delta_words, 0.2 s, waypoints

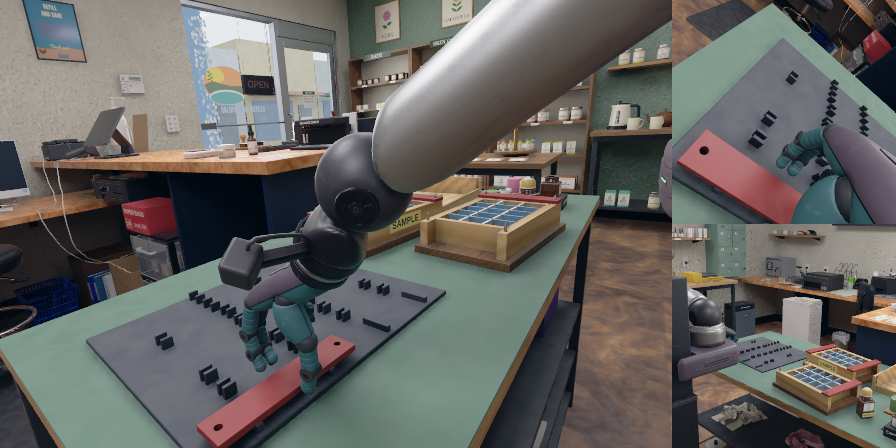R -75 252 350, 0 100 0, -75 0 67, 55, tips 15 12 124, 24 81 125, 7 82 125, -9 40 66, -21 39 60. Base. Camera 291, -2 26 97, 100 8 0

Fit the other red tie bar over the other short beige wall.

R down 12 open 1t500500500m500500500r500500500l500500500 B500500500
